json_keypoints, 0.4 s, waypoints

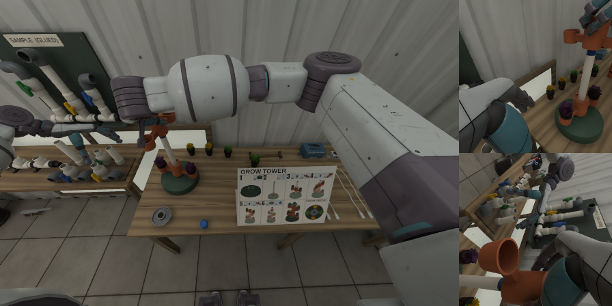R 619 268 425, 64 -20 -74, 28 96 -1, 51, tips 21 21 153, 31 92 155, 6 93 155. L 613 540 282, -21 -37 -90, -87 50 0, 119, tips 22 14 152, 30 -130 154, 6 -130 154. Base. Camera 133 -3 785, 66 -2 -75, -4 -100 0
{"right": {"points": [542.2, 291.4, 514.0, 609.3, 233.7, 425.5, 629.5, 302.0, 424.9], "thumb": [20.8, 21.2, 153.2], "index": [30.5, 92.5, 154.6], "middle": [5.9, 93.2, 154.6]}, "left": {"points": [638.9, 584.5, 390.4, 553.1, 574.4, 281.9, 673.4, 504.8, 282.3], "thumb": [21.5, 13.7, 151.9], "index": [29.9, -129.7, 153.6], "middle": [5.8, -130.2, 154.5]}, "base": [0.0, 0.0, 0.000]}

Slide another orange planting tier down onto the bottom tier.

{"right": {"points": [541.9, 291.6, 365.7, 611.2, 240.4, 277.5, 627.5, 294.2, 277.1], "thumb": [22.8, 46.3, 148.2], "index": [29.9, 77.5, 151.6], "middle": [6.2, 84.2, 152.5]}, "left": {"points": [639.1, 584.5, 390.2, 553.2, 574.3, 281.8, 673.5, 504.7, 282.1]}, "base": [-0.1, -0.1, 0.000]}
